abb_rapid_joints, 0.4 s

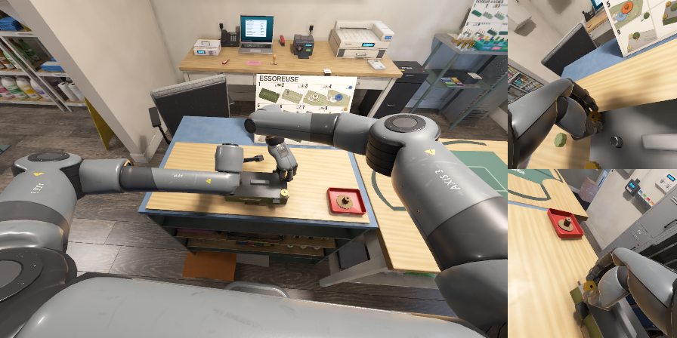R joints 81 21 -91 67 106 -104 -155, 533 -65 83, 0 0 -100, -81 -58 0, 18, tips 16 27 124, 25 62 125, 6 62 125, -13 41 66. L joints 51 55 -80 119 25 -87 111, 525 137 82, -1 0 -100, -89 -46 0, 19, tips 17 -28 124, 25 -64 125, 6 -63 125, -13 -40 66. Torso joints 745. Base. Head 6 53. Camera 124 7 642, 60 6 -80, 10 -99 0
T_ROB_R: MoveAbsJ [81.0,21.4,-90.7,66.8,105.9,-103.6,-155.2], vmax, fine, tool0;
T_ROB_R: g_MoveTo 18.2;
T_ROB_R: Set_thumb [16.4,27.1,123.6];
T_ROB_R: Set_index [24.8,61.8,124.6];
T_ROB_R: Set_middle [5.6,62.0,124.6];
T_ROB_R: Set_ring [-13.1,40.5,66.0];
T_ROB_L: MoveAbsJ [51.0,55.3,-80.2,119.4,24.6,-86.6,111.2], vmax, fine, tool0;
T_ROB_L: g_MoveTo 18.9;
T_ROB_L: Set_thumb [16.8,-28.1,123.8];
T_ROB_L: Set_index [25.0,-63.7,124.5];
T_ROB_L: Set_middle [5.6,-63.2,124.6];
T_ROB_L: Set_ring [-13.1,-40.1,66.4];
Set_torso [745.3];
Set_base [0.0,0.0,0.0];
Set_head [6.0,53.1];

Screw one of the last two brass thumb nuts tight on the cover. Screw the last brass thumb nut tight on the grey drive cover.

T_ROB_R: MoveAbsJ [79.2,23.8,-86.8,61.4,116.2,-99.1,-135.2], vmax, fine, tool0;
T_ROB_R: g_MoveTo 2.3;
T_ROB_R: Set_thumb [18.3,44.8,119.1];
T_ROB_R: Set_index [23.8,54.8,122.6];
T_ROB_R: Set_middle [5.6,55.3,121.5];
T_ROB_R: Set_ring [-13.2,40.6,60.8];
T_ROB_L: MoveAbsJ [52.5,65.8,-84.6,122.7,21.5,-61.6,89.4], vmax, fine, tool0;
T_ROB_L: g_MoveTo 2.1;
T_ROB_L: Set_thumb [18.8,-46.1,118.8];
T_ROB_L: Set_index [24.0,-55.7,122.5];
T_ROB_L: Set_middle [5.6,-56.2,121.6];
T_ROB_L: Set_ring [-13.2,-40.1,61.2];
